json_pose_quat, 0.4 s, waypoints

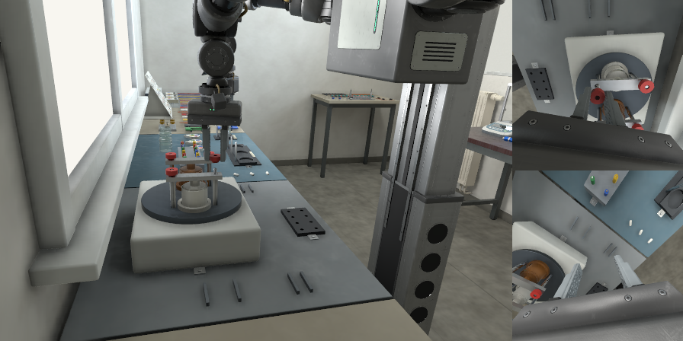R 419 -261 247, 0 0 -100, -62 -78 0, 60. L 476 66 221, 0 0 -100, 97 -24 0, 24. Base. Camera 554 829 454, -21 -92 -33, -98 21 4
{"right": {"position": [0.419, -0.261, 0.247], "rotation": [0.002, 0.944, -0.329, 0.001], "gripper": 0.060}, "left": {"position": [0.476, 0.066, 0.221], "rotation": [0.001, -0.788, -0.615, 0.001], "gripper": 0.024}, "base": [0.000, 0.000, 0.000]}

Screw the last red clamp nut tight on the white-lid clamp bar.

{"left": {"position": [0.477, 0.067, 0.208], "gripper": 0.016}}
